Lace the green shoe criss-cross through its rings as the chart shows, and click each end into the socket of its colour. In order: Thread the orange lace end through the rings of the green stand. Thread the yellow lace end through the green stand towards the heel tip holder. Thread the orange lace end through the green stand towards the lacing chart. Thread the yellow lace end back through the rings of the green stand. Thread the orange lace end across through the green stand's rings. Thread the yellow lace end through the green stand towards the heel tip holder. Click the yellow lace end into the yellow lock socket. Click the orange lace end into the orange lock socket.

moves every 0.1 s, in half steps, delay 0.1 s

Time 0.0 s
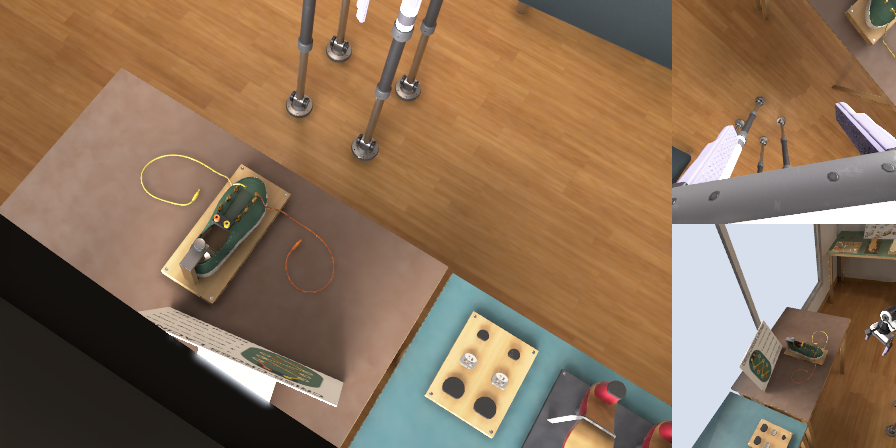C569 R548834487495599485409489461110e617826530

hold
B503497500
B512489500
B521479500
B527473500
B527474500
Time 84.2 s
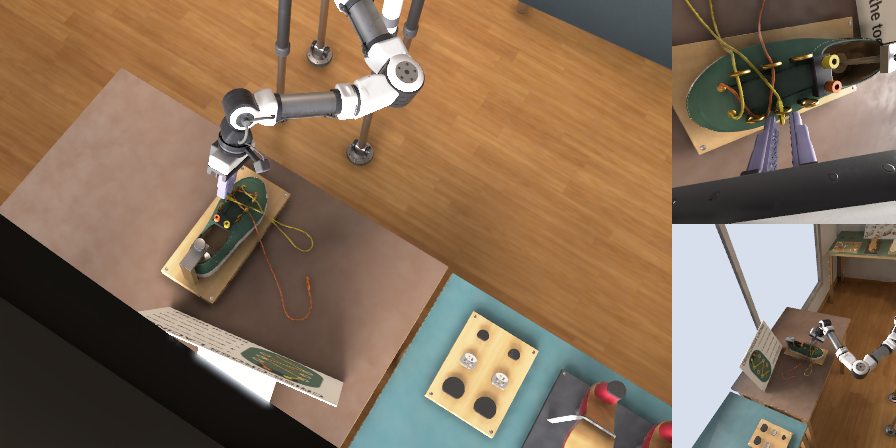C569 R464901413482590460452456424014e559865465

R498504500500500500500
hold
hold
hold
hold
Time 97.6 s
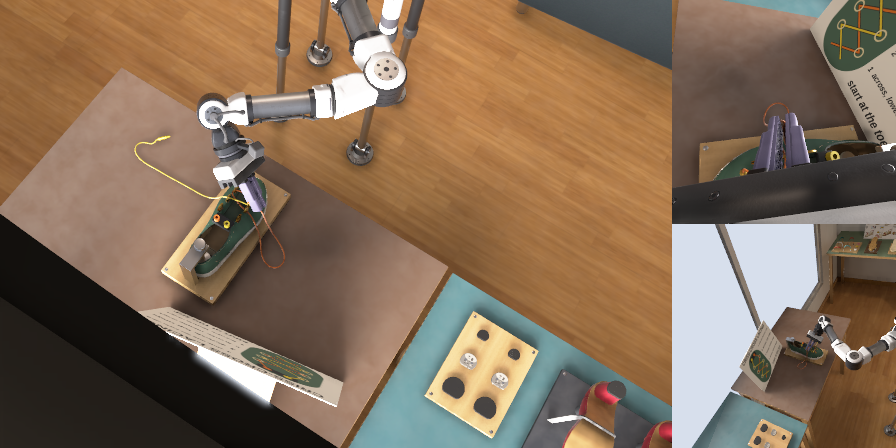C569 R481893402541565436451456425006e546855458

R456518508500498500500
R467520500
R480516496
R491510496
hold
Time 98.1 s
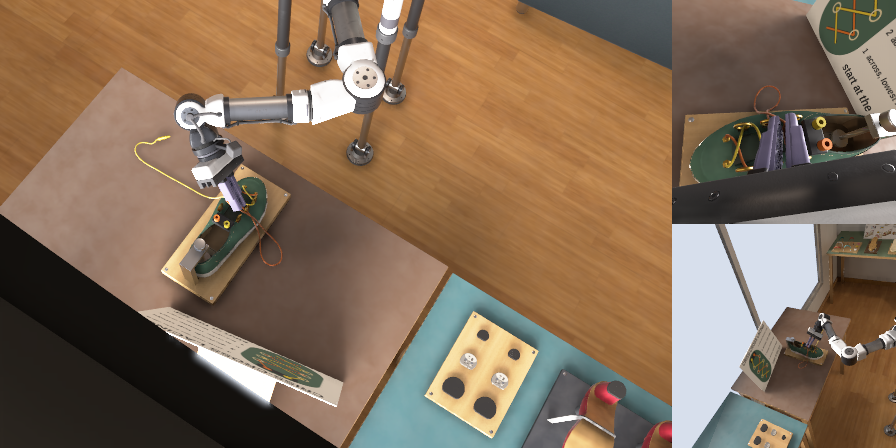C569 R473897403542565436452456424006e538858456

hold
R500500500
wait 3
R498502498
R497504495e500492500
R495504495e496482497
R495504495e495478495
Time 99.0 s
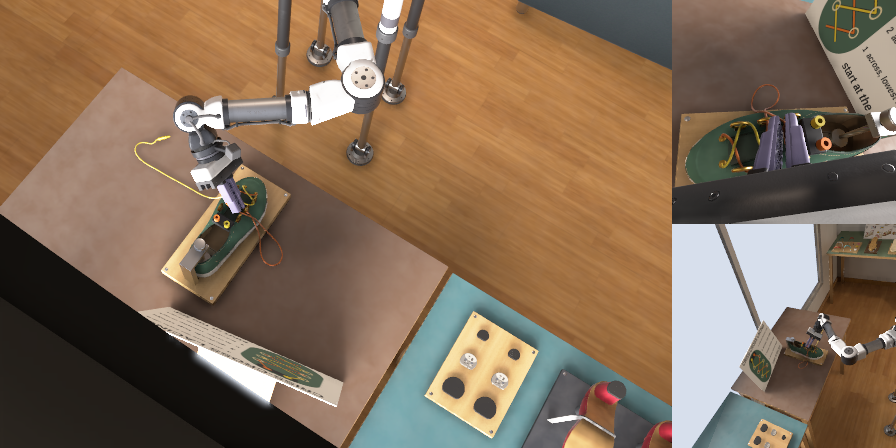C569 R472898402541565436452456424006e537856456

R495504495e494482497
R493500493e492482498
R493504493
R493502493
R494502497
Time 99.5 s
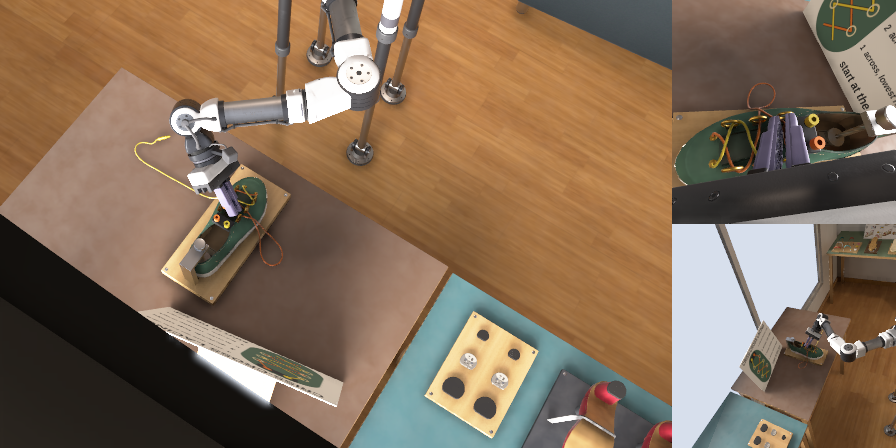C569 R471899400542565436452456424006e535853455

R494500501
R493500503
R491500504
R491500506500502502500
R491500506
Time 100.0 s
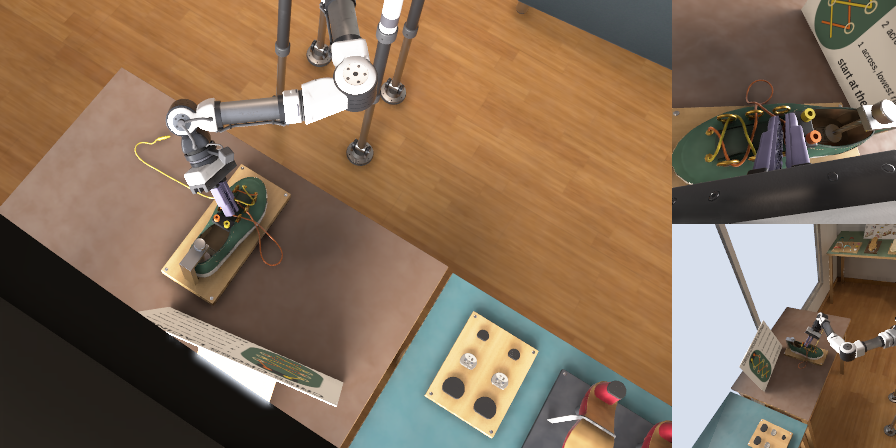C569 R469899401541565436451456424006e534853455

R491502504504504509500
R491504504513510519500
R493504505514514521500
R493500503511510518500
R493500503506506511500e518482503
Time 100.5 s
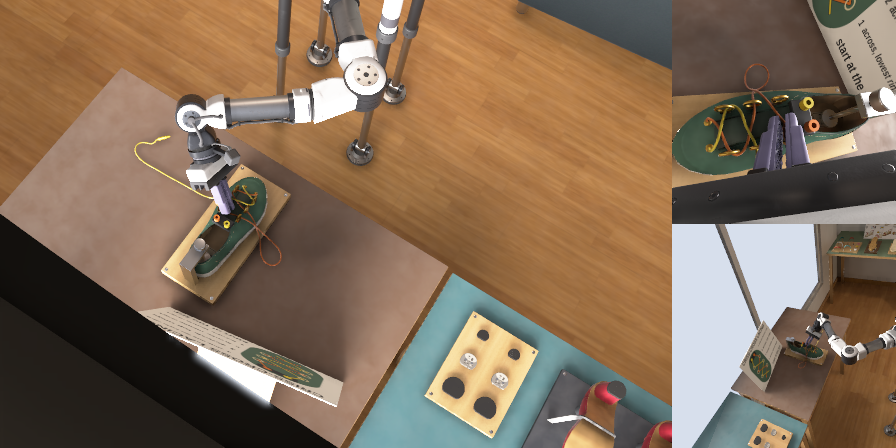C569 R466899402526575439452456424006e540856457

hold
hold
R500500500
R500500500500500498500
hold
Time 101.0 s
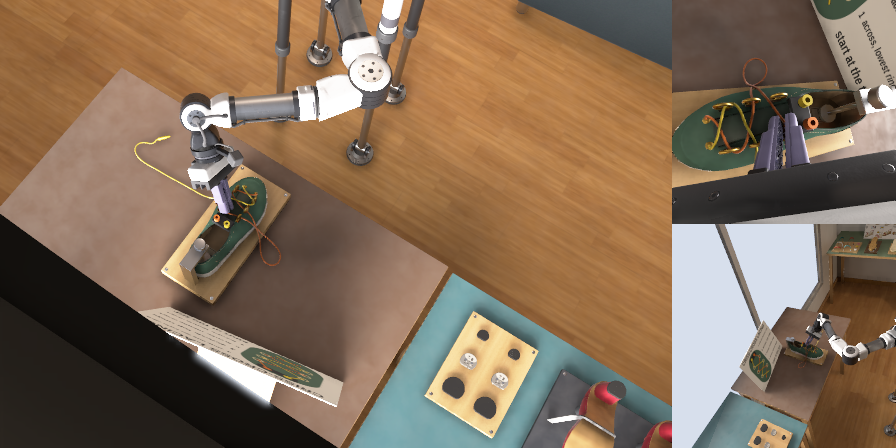C569 R466899402524576440451456425005e541852457

hold
hold
hold
R500502500500498500510
R500502498498498500509
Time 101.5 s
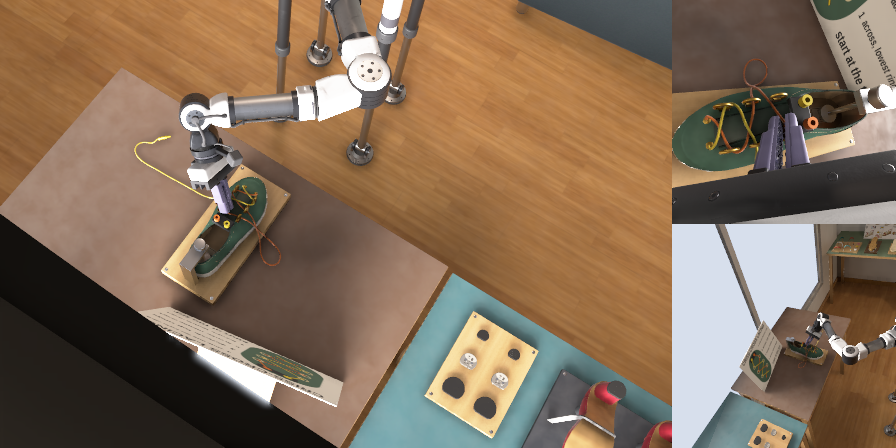C569 R466899402525576440452456424005e540852457

hold
hold
hold
hold
R500498500
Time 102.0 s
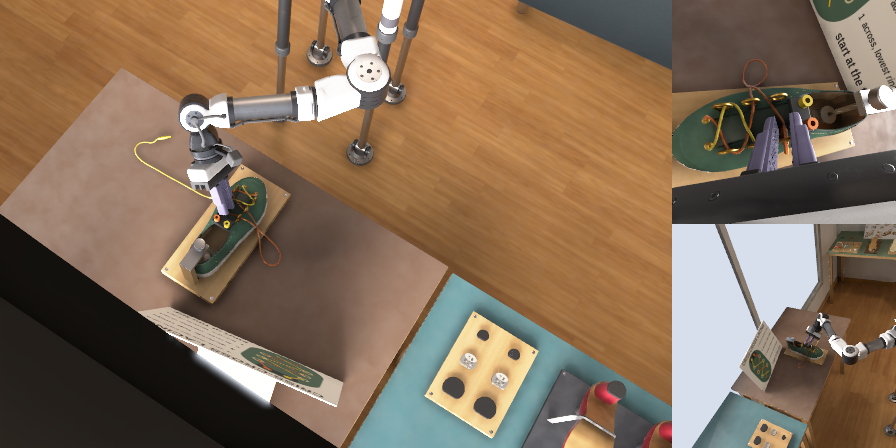C569 R466899402525575439452455425014e540853457

R503490505
R504482509502502500500
R500480512506506509500
R493484515513510519500
R481496517522518533500
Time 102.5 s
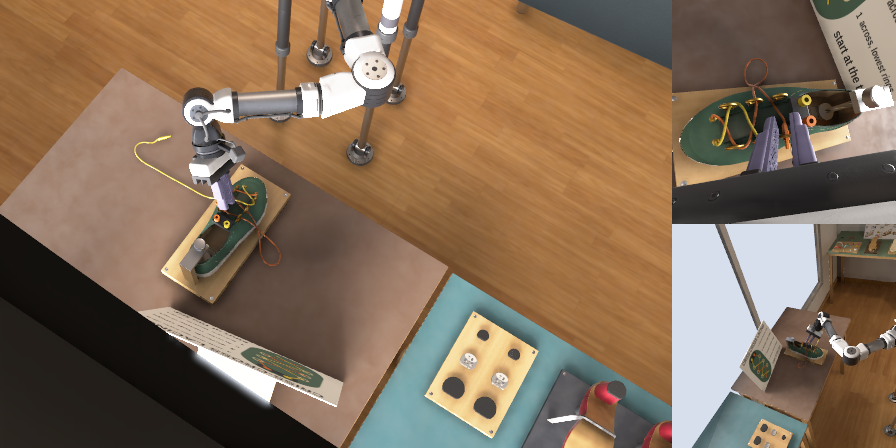C569 R466896404520578441452456425014e543852457

R473506515530524544500
R477506512525522541500
R484504507517516530500
R491502504509510516500
hold
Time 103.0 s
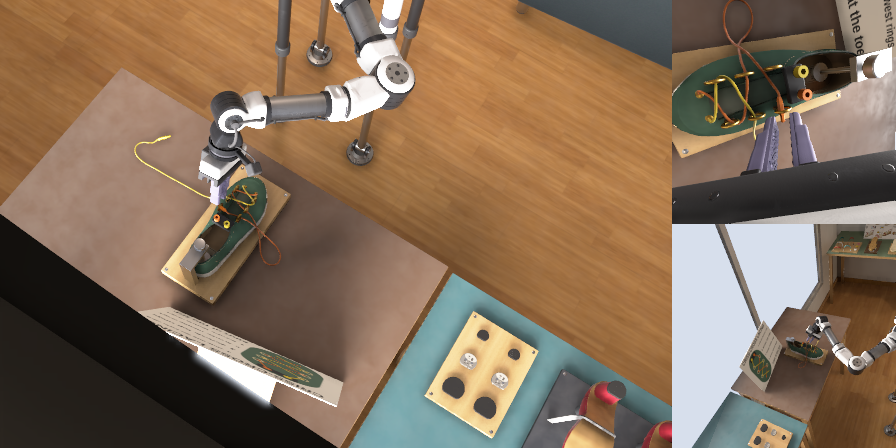C569 R461896407484589458452456424014e554862462

hold
R499510496
R495520493
R493524493502500500500
R495522493502500500486
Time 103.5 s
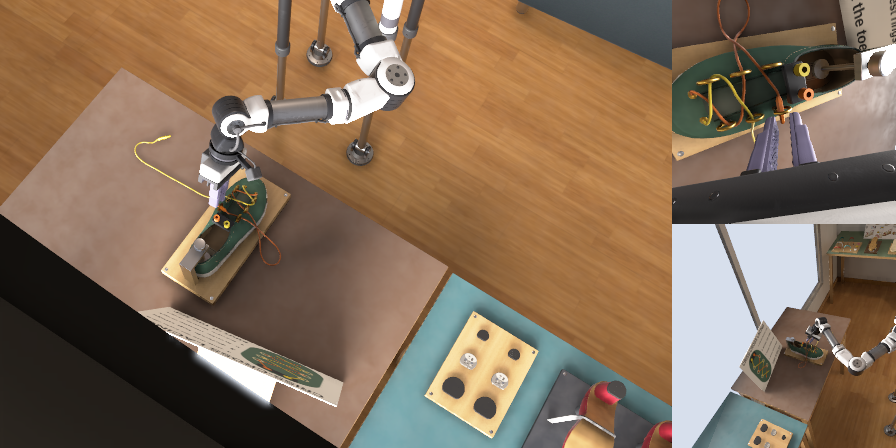C569 R460900406483590459452456424014e553864462

hold
R500504500
hold
hold
hold
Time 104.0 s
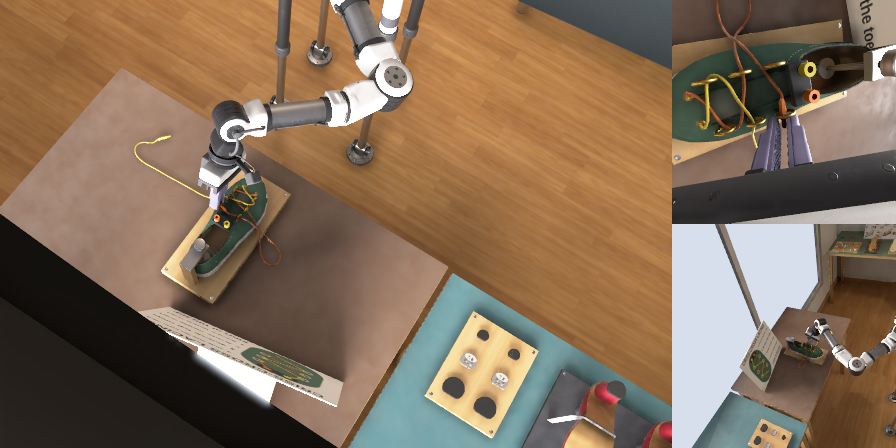C569 R460901406483590460452457423008e553865462

hold
hold
hold
hold
hold
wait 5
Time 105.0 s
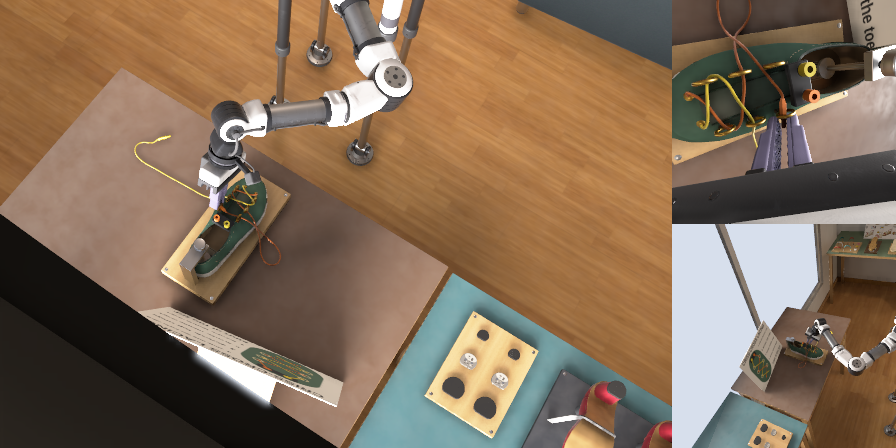C569 R460901406483590460452457423008e553865462

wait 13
R497498495498500502500
hold
hold
hold
hold
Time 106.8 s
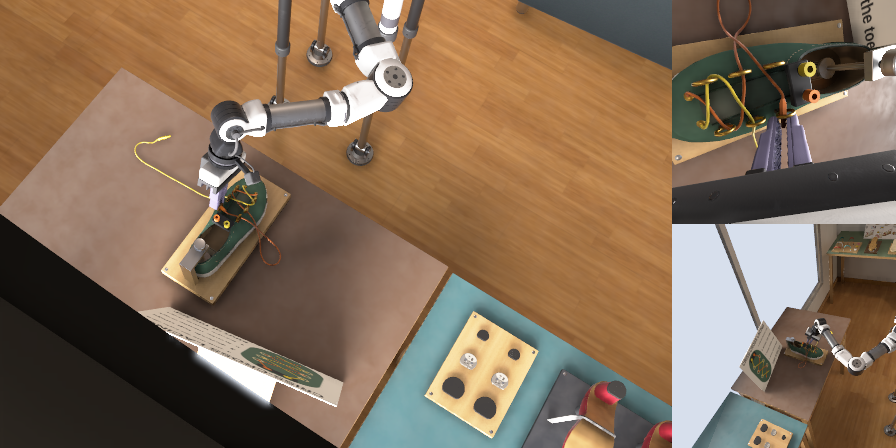C569 R460901406484590460452457423008e553865462

hold
hold
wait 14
R496498497
R492498500
R485496505
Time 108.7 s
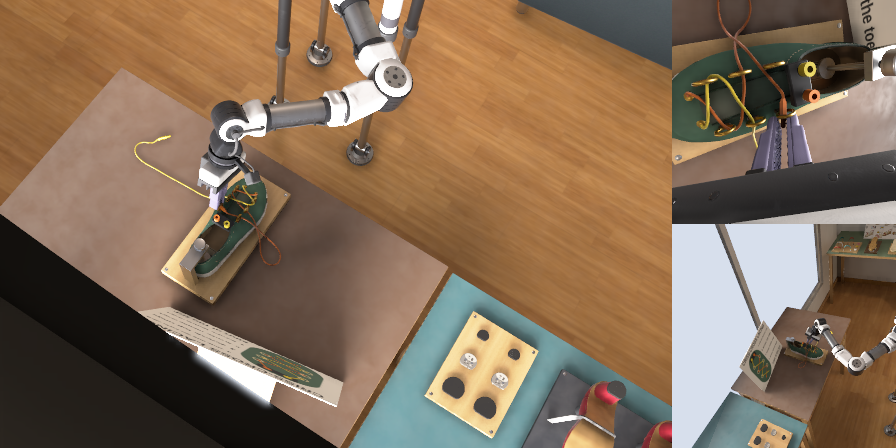C569 R460901406484590460452457423008e553865462

R469492514498502502500
R459488525498504502500
R445468530491508502500
R436448535487514502500
R427432539483518503500
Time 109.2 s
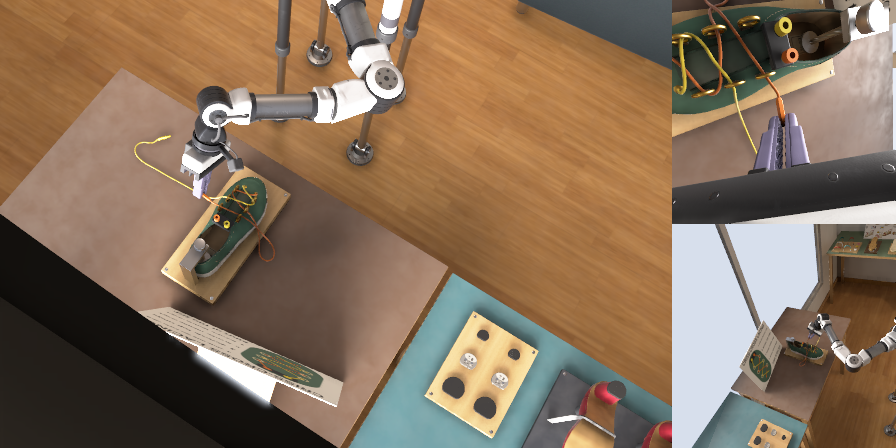C569 R449896412481588456449453428005e548863460

R423424540481520504500
R419418541479522504500
R417418541477522504500
R419418541477522504500
R421420542479522504500
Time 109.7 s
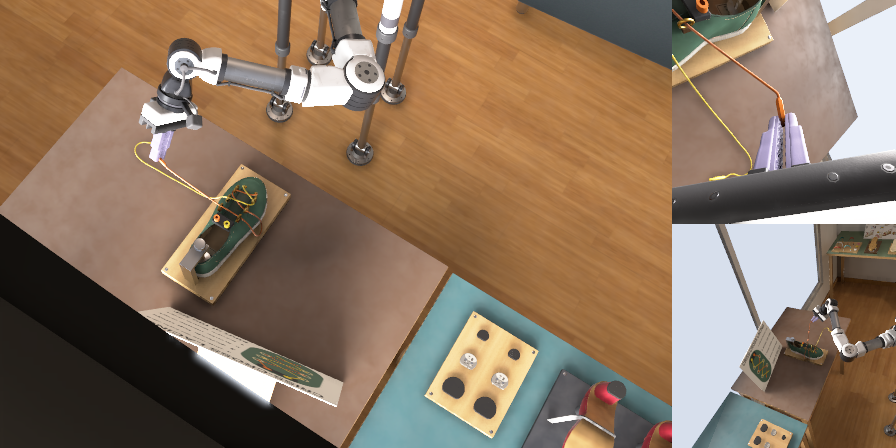C569 R428875423468577445439439450005e536853456

R421420540479522504500
R423420540479522504500
R425422539479522504500
R430430535481520504500
R448448525485514503500
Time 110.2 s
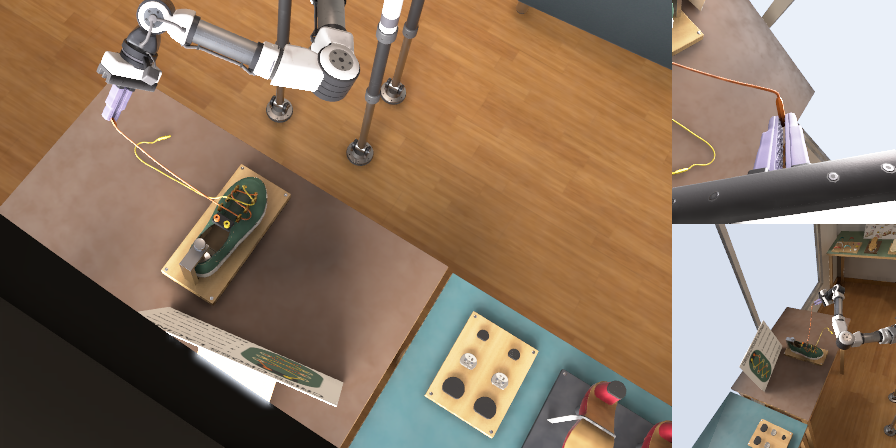C569 R405852435453563439433429478005e519839454

R469468514491508502500
R487486506496504501500
hold
R500498502
hold
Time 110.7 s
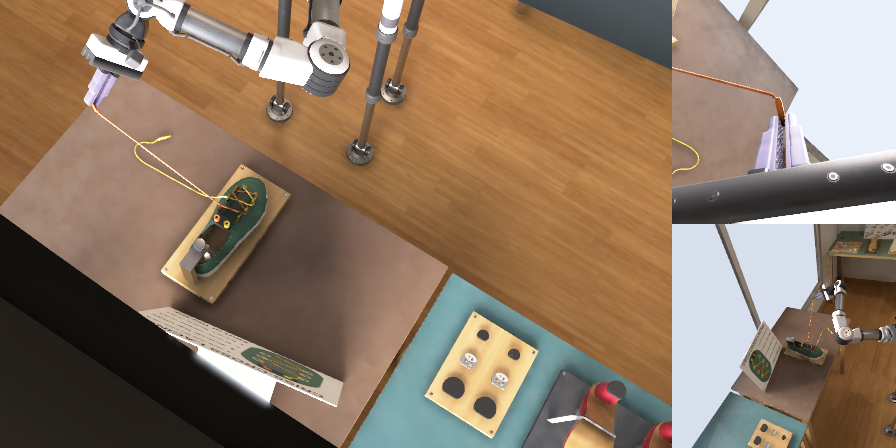C569 R402847436450560438433427484005e516837455

hold
R498516502502500500500
R496536501504496499500
R496568499506492499500e488522498
R496594497508486500500e489534496
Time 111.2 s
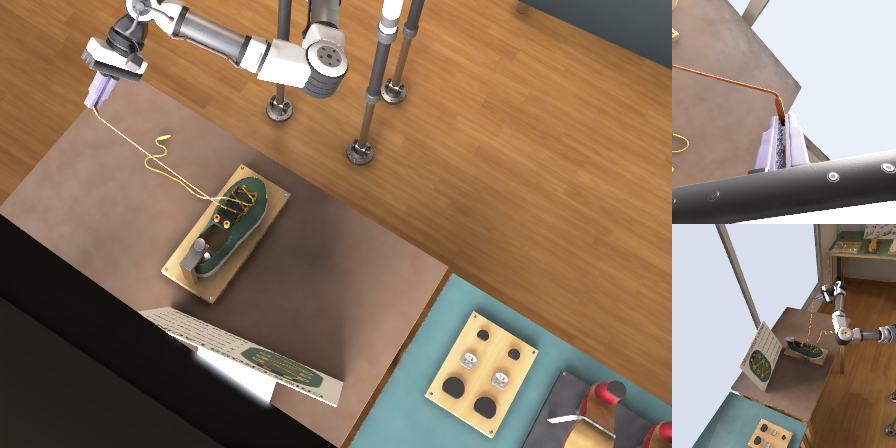C569 R401855437452562438433428480005e515840454

R496610499510484500500
R494616501513484498500
R494620499513484498500
R496622499513482498500
R496622499512482500500e479560504
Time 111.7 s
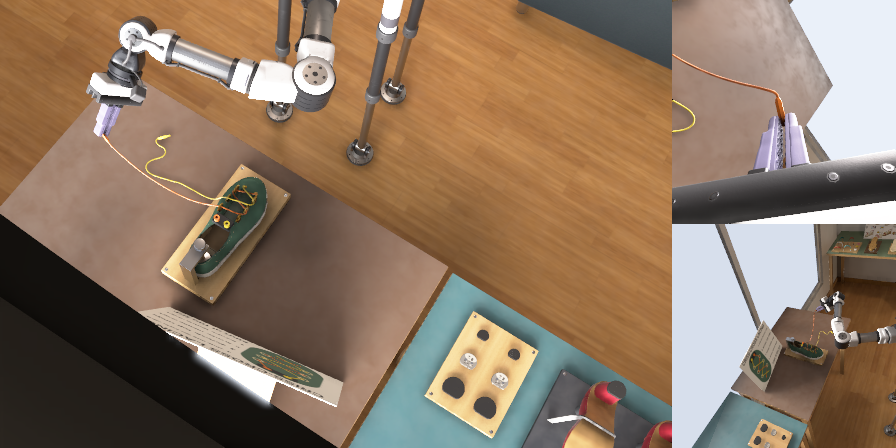C569 R399884437461569438437432464005e511852453

R496618499512484500500e478554506
R496614499512484500500e478552508
R496606497511484498500e480556510
R494584499513484498500e478542510
R492558500514482501500e474528509
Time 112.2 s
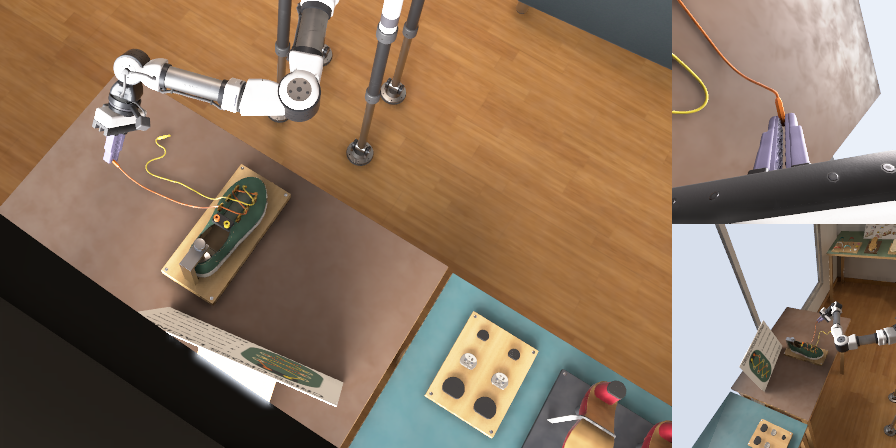C569 R398916437473577442444438445005e504870456

R486534499518476499500e461520511
R482520501520470500500
R485514501518474499500
R490508500512484500513
R496502499506492499500
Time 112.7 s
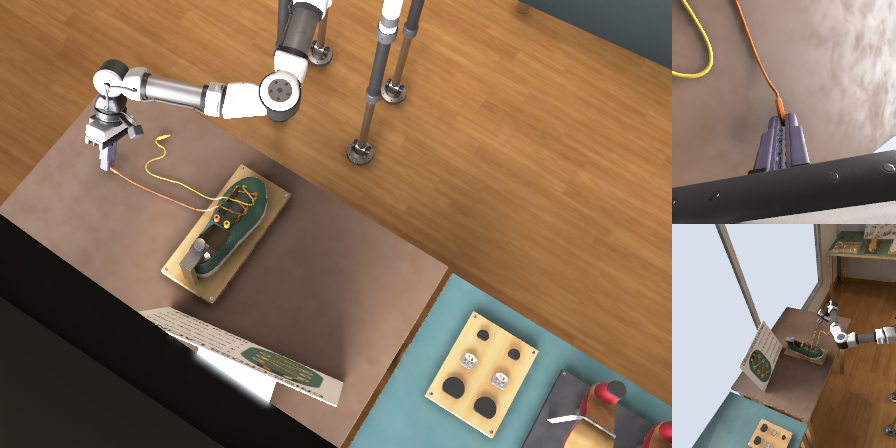C569 R394923436484585450457448426005e495874458

hold
hold
hold
hold
hold
hold
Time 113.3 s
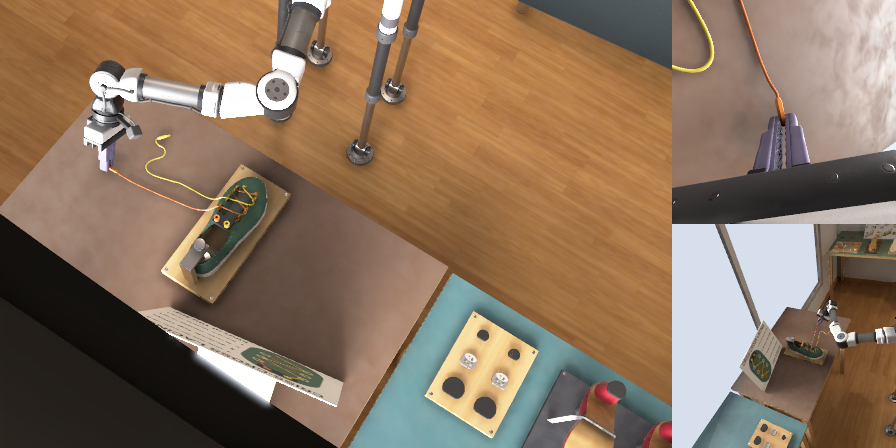C569 R394923436486586451459450424018e493874459

hold
hold
R500490500
R500480500500502500512
R504470503496508497500
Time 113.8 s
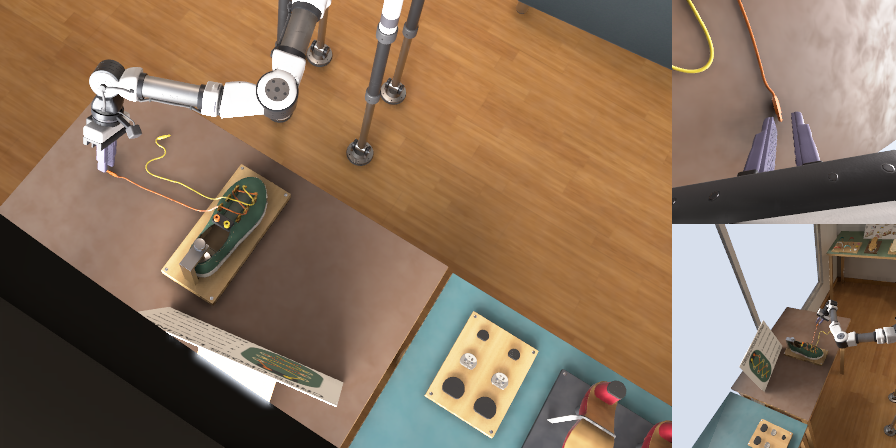C569 R394920436485586451458450424018e493873458

R509466506493518495500
R517474509487532491500
R524486513482544486500
R528494515479552484500
R528498515477554483500
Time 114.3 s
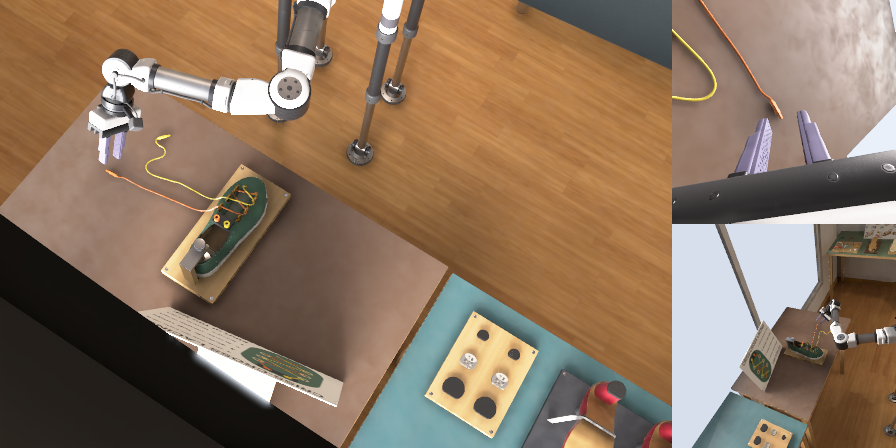C569 R398915439478581446436446445030e500868456

R528498515477554481500
R527498517477554481500e552468492
R527498517479554484500e558460493
R527498517479554484500
R527498519479554484500
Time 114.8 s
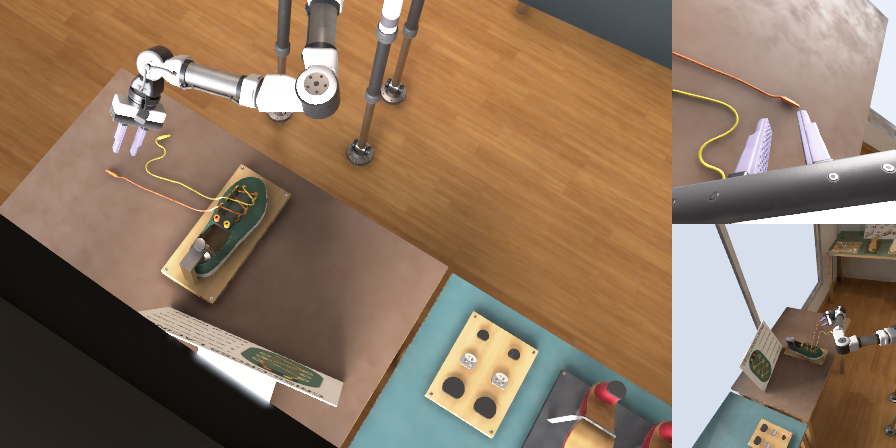C569 R407914444459573445412453504030e518858453

R525498519479554484500
R525498519479554484500
R526500521479554482500e548448505
R526500521479554482500e541440508
R526498521479554484500e539442511
